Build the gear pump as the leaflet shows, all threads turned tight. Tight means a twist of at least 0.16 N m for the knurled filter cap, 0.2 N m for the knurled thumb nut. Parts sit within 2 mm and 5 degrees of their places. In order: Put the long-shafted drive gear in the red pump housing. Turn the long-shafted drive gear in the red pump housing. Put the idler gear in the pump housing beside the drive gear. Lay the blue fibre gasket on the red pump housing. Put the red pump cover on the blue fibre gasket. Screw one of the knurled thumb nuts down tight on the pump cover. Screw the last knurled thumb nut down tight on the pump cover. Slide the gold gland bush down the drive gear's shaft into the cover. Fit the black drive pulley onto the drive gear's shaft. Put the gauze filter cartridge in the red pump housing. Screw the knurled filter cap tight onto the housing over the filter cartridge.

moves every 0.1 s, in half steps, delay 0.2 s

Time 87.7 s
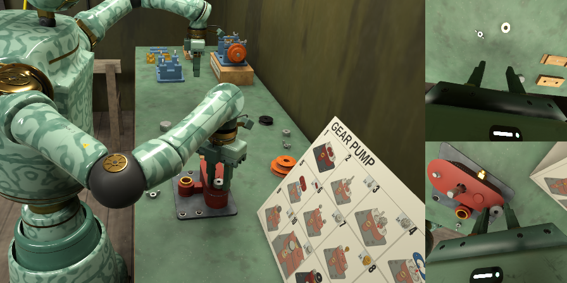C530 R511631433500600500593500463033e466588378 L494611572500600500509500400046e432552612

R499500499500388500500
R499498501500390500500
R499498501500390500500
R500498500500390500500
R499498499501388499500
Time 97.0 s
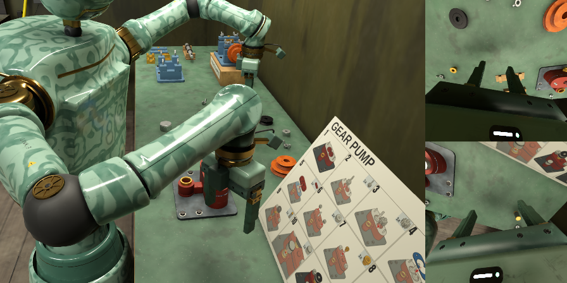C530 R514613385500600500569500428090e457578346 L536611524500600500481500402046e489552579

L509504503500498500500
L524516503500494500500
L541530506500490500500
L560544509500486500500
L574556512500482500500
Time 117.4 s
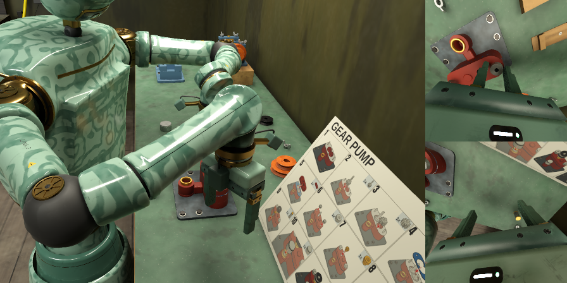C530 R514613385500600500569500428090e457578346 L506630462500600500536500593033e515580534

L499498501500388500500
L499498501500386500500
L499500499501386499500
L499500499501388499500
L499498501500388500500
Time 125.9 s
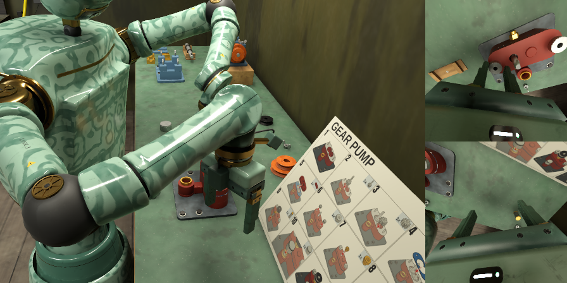C530 R514613385500600500569500428090e457577346 L506631462500600500475500403033e510547529

hold
hold
L499500501500500500467
hold
hold
hold
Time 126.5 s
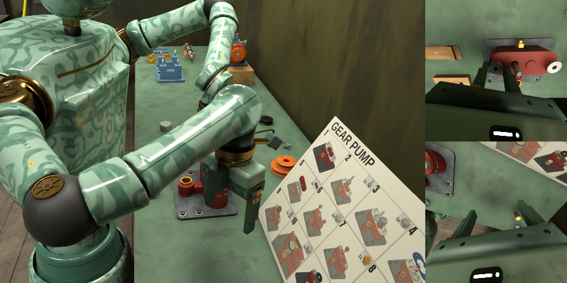C530 R514613385500600500569500428090e457577346 L506631462500600500493500400033e509545528

hold
L499498499
hold
hold
L499498499500526500500
L499498499499570499500
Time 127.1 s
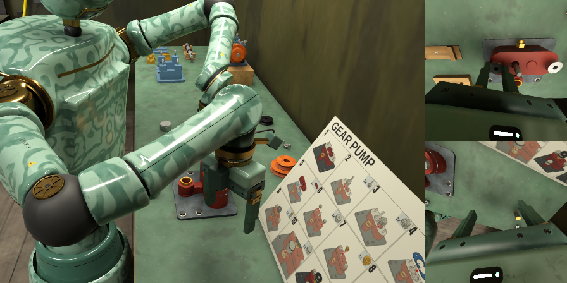C530 R514613385500600500569500428090e457577346 L506631462500600500493500400026e509545528

L499498499499602499500
L499498499499614501500
L497498497499616501500
L497498497499614501500
L497498497499616501500
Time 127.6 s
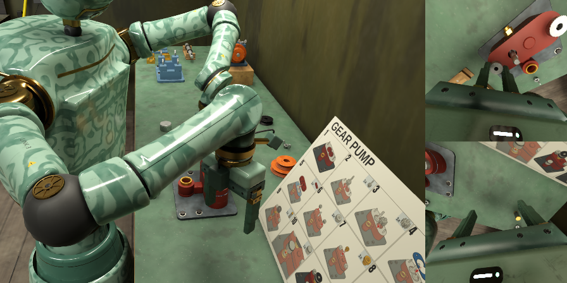C530 R514613385500600500569500428090e457577346 L506631463500600501421501439026e512554531

L496498496497616503500
L496498496497616503500
L496498496497616503500
L496500496499614501500
L496500496499614501500
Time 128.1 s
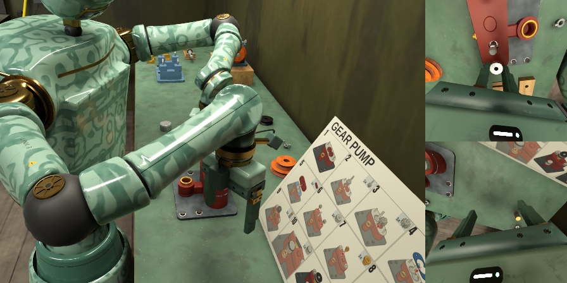C530 R514613385500600500569500428090e457577346 L507631463500600501407500538026e514565534

L494500497499614501500
L494500497497616503500e503548503
L493500496499618504500
L494500497500616503500
L493500499499614501500
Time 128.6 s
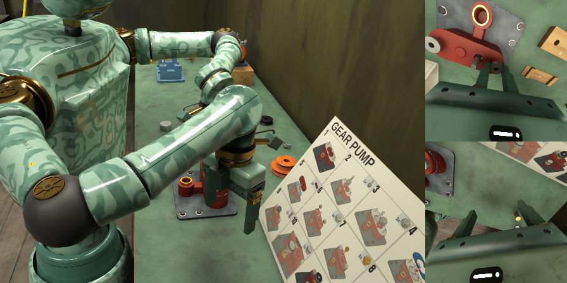C530 R514613385500600500569500428090e457578345 L507631462500600500486500599026e515575534

L493500499499614501500e499548499
L493500499499616501500
L493500499500616503500
L494500500500616503500
L494500500500616503500
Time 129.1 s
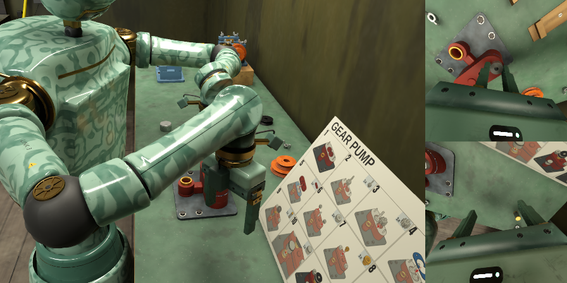C530 R514613385500600500569500428090e457578345 L507631462501600500571499570026e515584534

L494500500500616503500e491548492
L494500500499616504500
L496500499497590503500
L497500500499546501500
hold
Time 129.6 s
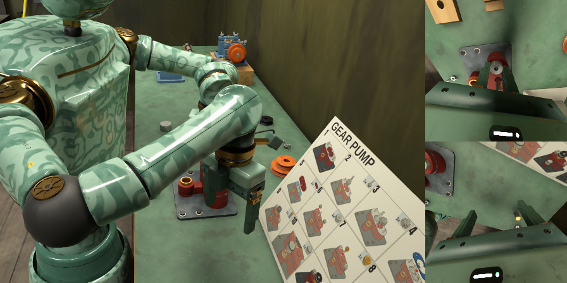C530 R514613385500600500569500428090e457578346 L506631462500600500597500475026e513595532

hold
L497500500500500500510
L497500500500500500507
hold
hold
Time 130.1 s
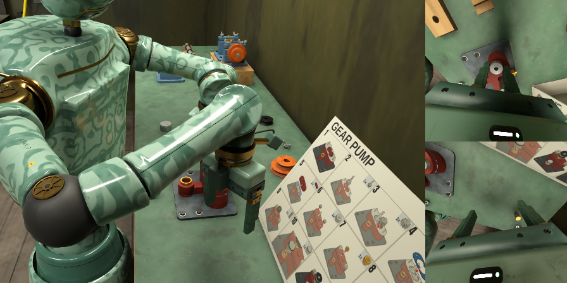C530 R514613385500600500569500428090e457578346 L506631462500600500593500464033e513597532

L499498501500492500500
L499498501500454500500
L500498500500414500500
L500498500500394500500e507466507
L499500501500388500500
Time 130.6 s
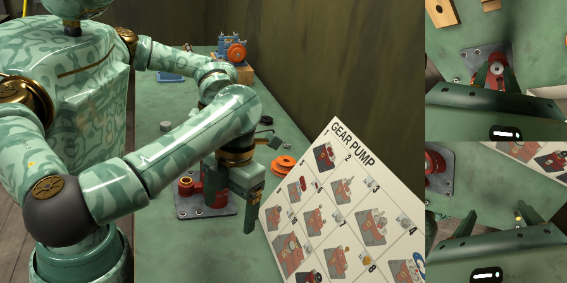C530 R514613385500600500569500428090e457578346 L506631462500600500600500495033e514593532

L499500501500388500500
L499498501501390499500
L499498499501388499500
L499498499500388500500e501466501
L500498500500390500500
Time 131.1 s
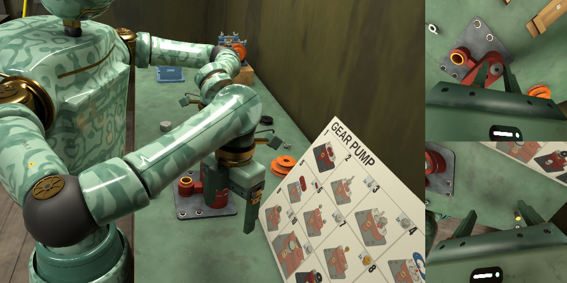C530 R514613385500600500569500428090e457578346 L506631462500600500556500583033e515582534

L499498501501390499500
L499498501501388499500
L497498500500388500500
L499498501500390500500
L499498501501388499500
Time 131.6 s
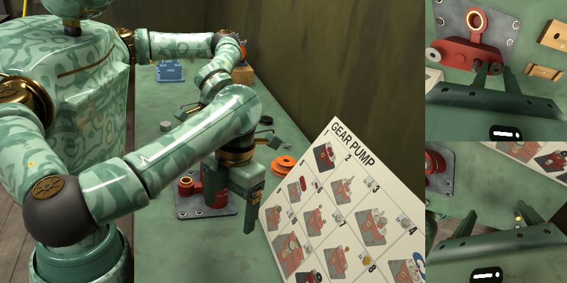C530 R514613385500600500569500428090e457578346 L506631462500600500459500591033e515572534

L500498500501390499500e497468497
L499500499500390500500
L499500501500388500500
L499498501501388499500
L500498500501390499500
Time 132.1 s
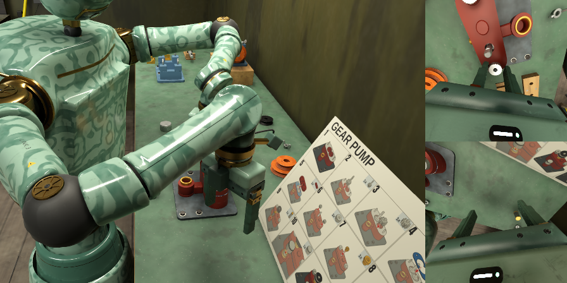C530 R514613385500600500569500428090e457578346 L506631462500600500401500512033e514563533

L499498499500390500500
L497498500500390500500
L499498501500388500500
L499498501501388499500
L500498500501398499500
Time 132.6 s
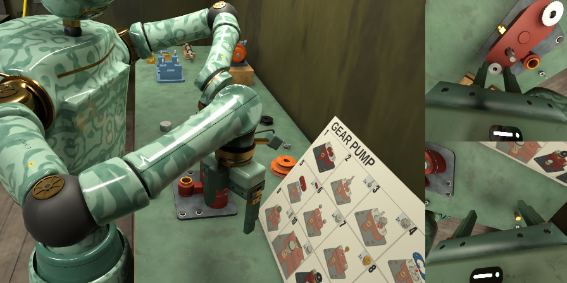C530 R514613385500600500569500428090e457578346 L506631462500600500438500421033e511552531

L500500500500434500500
hold
hold
L497498500500502500467
hold
